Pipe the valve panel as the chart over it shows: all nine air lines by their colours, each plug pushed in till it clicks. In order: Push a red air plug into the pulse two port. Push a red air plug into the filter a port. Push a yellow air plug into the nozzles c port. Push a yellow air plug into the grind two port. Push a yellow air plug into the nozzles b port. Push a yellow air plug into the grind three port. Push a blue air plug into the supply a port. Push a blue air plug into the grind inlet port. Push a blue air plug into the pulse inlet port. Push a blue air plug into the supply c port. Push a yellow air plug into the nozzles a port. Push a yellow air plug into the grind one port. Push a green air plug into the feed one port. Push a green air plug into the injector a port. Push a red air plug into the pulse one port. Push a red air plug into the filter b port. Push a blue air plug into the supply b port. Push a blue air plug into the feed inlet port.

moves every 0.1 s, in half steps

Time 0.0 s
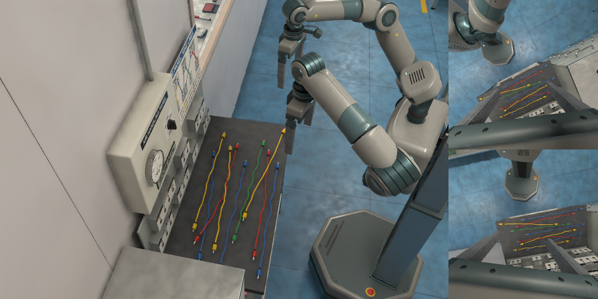C549 R546747554500600500447500415128e626700577 L544738467500600500447500415128e593704407

R504498501 L504498501
R504494501 L504494501
R504484501e496488499 L504484501e496486501
R504468499e496472499 L504468501e496470501
R504450499e496456499 L504450501e496454501
R504436499e494450497 L504436499e497444504
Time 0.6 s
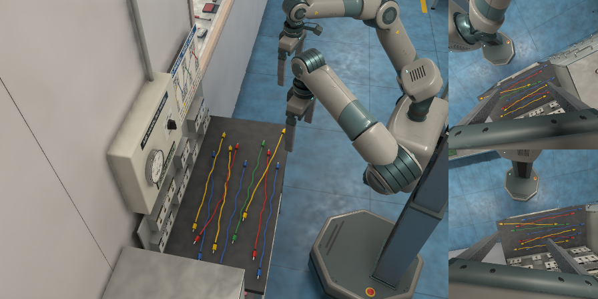C549 R546743554500600500447500415128e626697577 L544734467500600500447500415128e593700407

R504430501e491448495 L504428499e497440506
R504434501e492448497 L504432499e497440504
R504440501e494446499 L504438501e496442502
R504440501e494446499 L504440501e496442502
R504440501e496446499 L504440501e496442502
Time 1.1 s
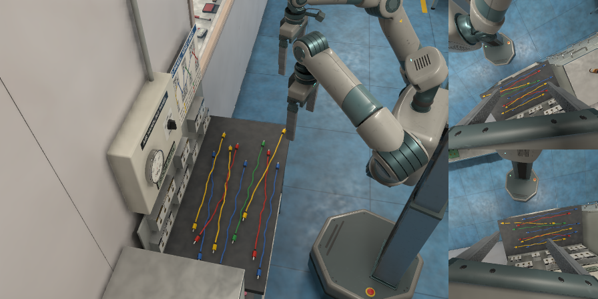C549 R546730554500600500447500415128e625685576 L544721467501600500447501415128e593689408

R504442501e496446499 L504442501e498444500
R504442501e496446499 L504442501e496444501
R504442501e496446499 L504442501e496444501
R504442499e496446499 L504442501e496444501
R504450499e498444500 L504448501e496446499
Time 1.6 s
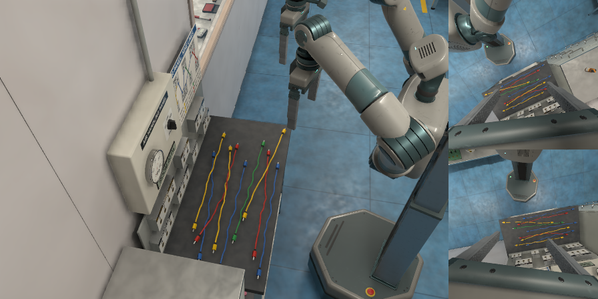C549 R546719554500600500447500415128e625674576 L544710467500600500447500415128e593677408

R504462499e498452502 L504462501e497454494
R504478501 L504478499
hold
hold
hold
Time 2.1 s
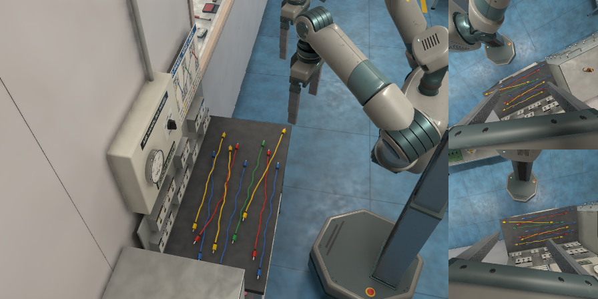C549 R546714554500600500447500415128e626668577 L544705467500600500447500415128e593671407

B501501502
B506508512
B514520529
B522532545
B527541557
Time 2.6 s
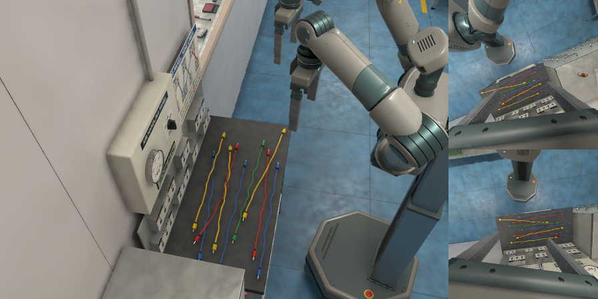C549 R540714546500600499452499412128e612668570 L543704460500600500452499412128e593671398

B530546564
B531546566
B528542561
B523535551
B516524535
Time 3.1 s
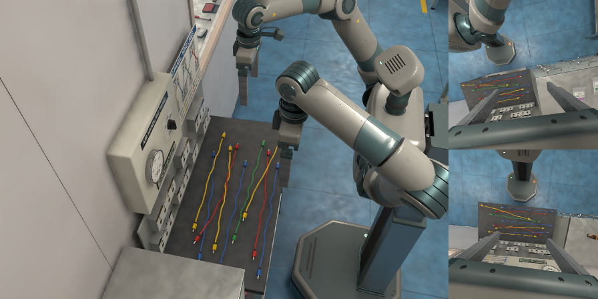C549 R506715496501600501475501403128e577667544 L529706413501600501475501403128e596671371

B508511517
hold
hold
hold
hold
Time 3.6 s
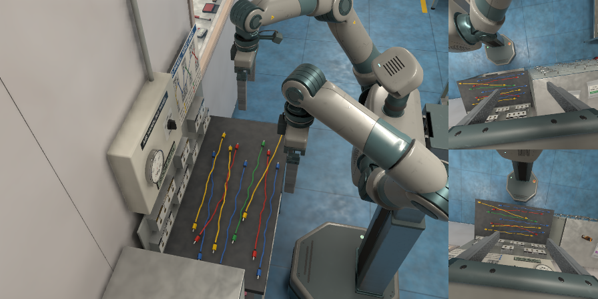C549 R505714494500600500478500403128e572667540 L531704411500600500477500403128e596671368

hold
hold
hold
hold
hold
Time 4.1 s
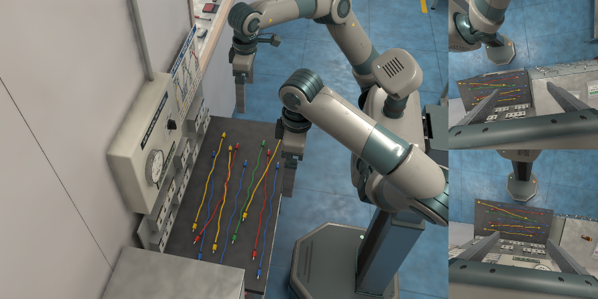C549 R504714491500600500478500403128e572667539 L529705409500600501478501403128e596671368

hold
hold
hold
E494501
E473506
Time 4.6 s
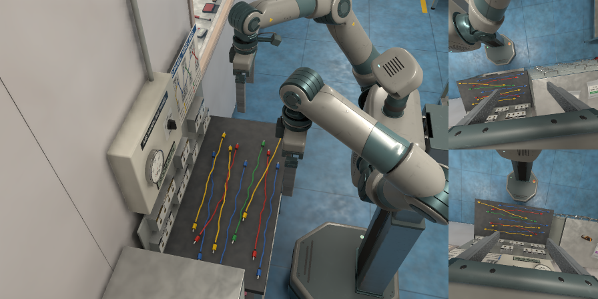C549 R504714491500600500478500403128e572668539 L529705409500600500477501403128e596671368

E443513
E418519
E412521
R504498502 L504498502 E430517
hold
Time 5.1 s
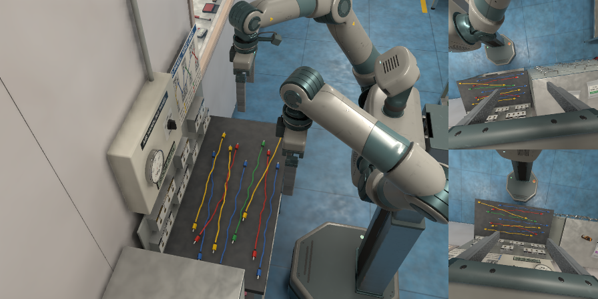C549 R504714492500600500478500403128e572668539 L530705409500600500477500403128e596671368

hold
hold
hold
hold
hold
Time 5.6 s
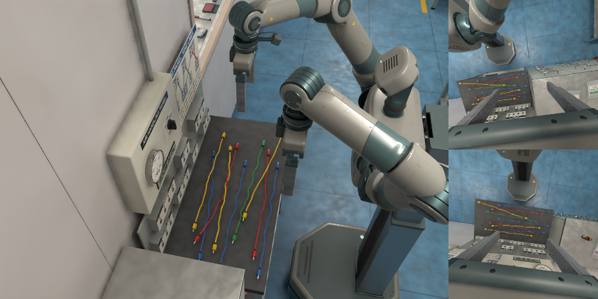C549 R504714492500600500478500403128e572667539 L530705409500600500477500403128e596671368

hold
hold
L502500501502498501500
L500504500506494501500
L498510499511490502500
L495516497517484502500e505518476
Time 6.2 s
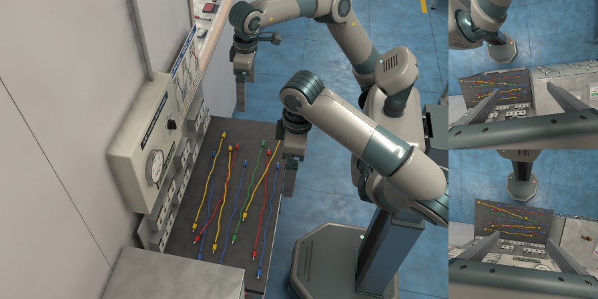C549 R504714492500600500478500403128e572667539 L529706409500600504481504402128e596672367

L493520497523478503500e511524469
L489524496529472501500e514532462
L485530499535468500500e512540454
L480534501541464499500e512550446
L476536502549458497500e513558440
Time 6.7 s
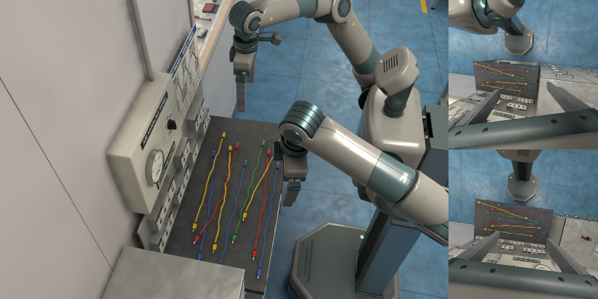C549 R504714492500600500478500403128e572667539 L526712408497597526501526403128e599679359

L470536503554454494500e514568435
L464538506559448490500e513578431
L460536511564446485500e509586430
L454534515569444480500e504594429
L447532518574442473500e498602431
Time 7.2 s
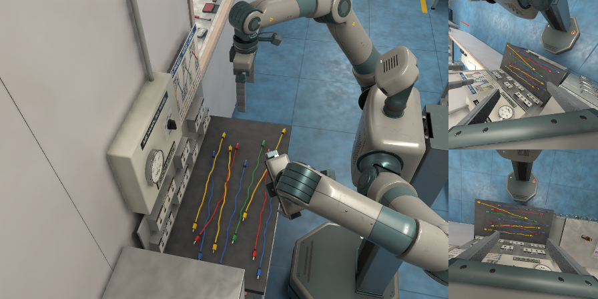C549 R504714492500600500478500403128e572667540 L518720409489578562537561430128e602694346

L439530520578442465500e492612432
L432530524582442456500e485618436
L426528525587444449500e476624442
L418528529589446440500e467628448
L413530532589450432500e457632455
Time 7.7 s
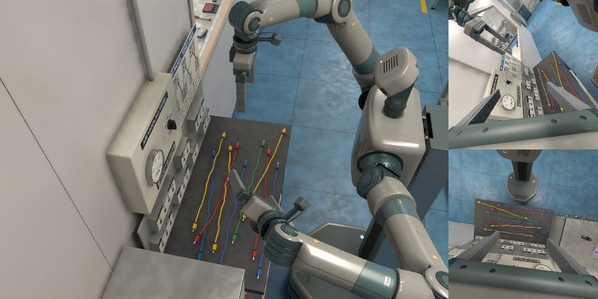C549 R504714492500600500478500403128e572668540 L503726414477538590576565492128e599717333

L406534538587456424500e446628463
L401540541586460419500e436624474
L393546541585464415500e430620483
L389556544582468411500e422612493
L386568549578472410500e418606500
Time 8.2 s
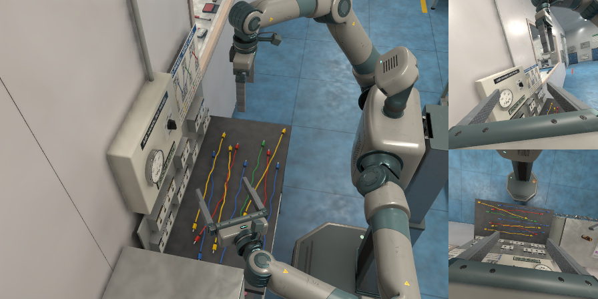C549 R504714492500600500478500403128e572667540 L481735421463500593593503537128e587741328

L388582559573476407500e410594511
L393596570566478405500
Re492504494 L402608584559482402500e405578524
L415620594551484402500e404568530
L428630605546486399500e400558538
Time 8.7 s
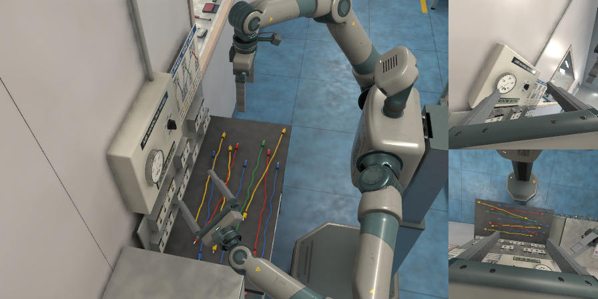C549 R504714492500600500478500403128e572667540 L463752433448490585570439536128e570758331

L441644618540488398500e395548545
L457646617531488404500
L475646613522490411500
L490644607515488414500
L505642600508488420500
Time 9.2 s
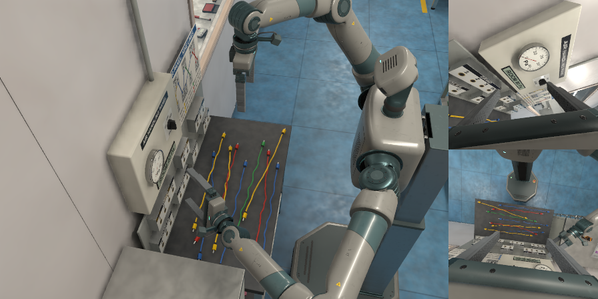C549 R504714492500600500478500403128e572667540 L453784458441511580507402519128e551766340

L517636591501488426500
L527630580496488431500e427492550
L532622568494488438500e431482549
L536612557491488445500
L537600545491488451500
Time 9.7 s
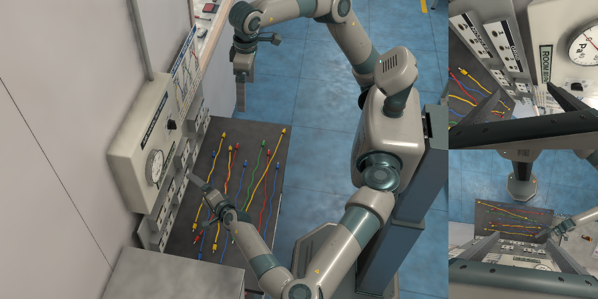C549 R504714492500600500478500403128e572667540 L458809472446538575462409519128e537766349

L537586535488490458500e452480540
L534574525488490464500e459478534
L531560518489492472500e466480530
L527548512491494478500e473484525
L522534507492494483500
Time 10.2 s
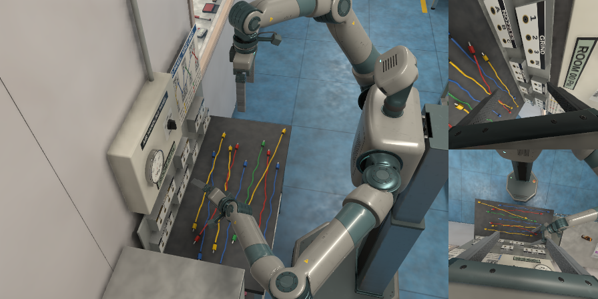C549 R504714492500600500478500403128e572667540 L463823476452555568442421522128e530763356

L516524507493496489500
hold
hold
hold
L504498501
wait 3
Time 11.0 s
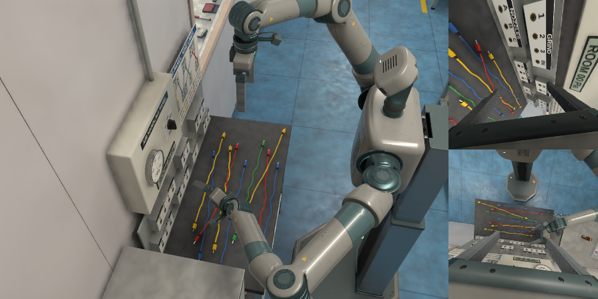C549 R504714492500600500478500403128e572667539 L465826477453558566439424523128e528762357

hold
L505496503
hold
L505496505
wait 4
R502500501
R500504500496504499500
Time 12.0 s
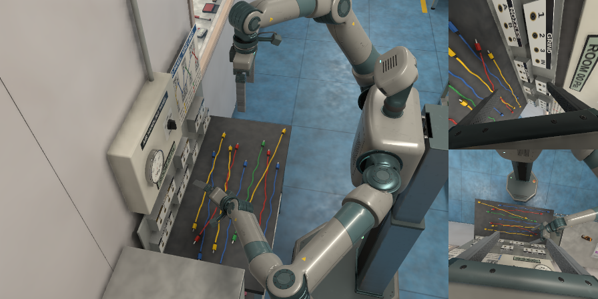C549 R504714492500600500478500403128e572667539 L465825477453558566439424523128e528763357

R497510497492508500500
R492516494485512497500
R489524488479518497500 L502498501
R486530483470526495500e480510537
R481536478465534492500e478512546
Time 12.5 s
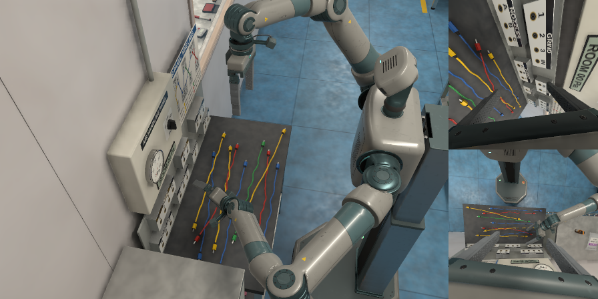C549 R501719489502599487466489407128e570668544 L465825477453558566439424523128e528763357

R478540474458540487500e473516553
R475542471453548482500
R470542470448556477500
R465540471444566472500
R459536475441574466500
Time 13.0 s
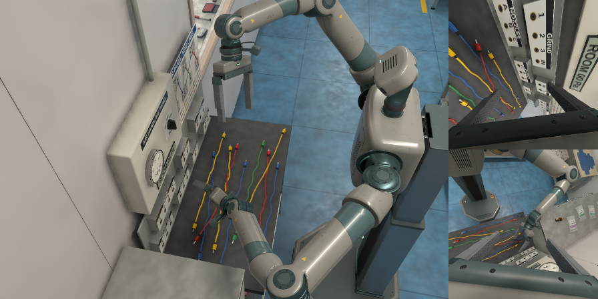C549 R495727483504589454433469433128e566672557 L465825477453558566439424523128e528763357

R454534480439580457500e470538591
R446532490437588449500e471544595
R437532502435594441500e474550598
R427538521435600433500e475558604
R421546541435604425500e477564606
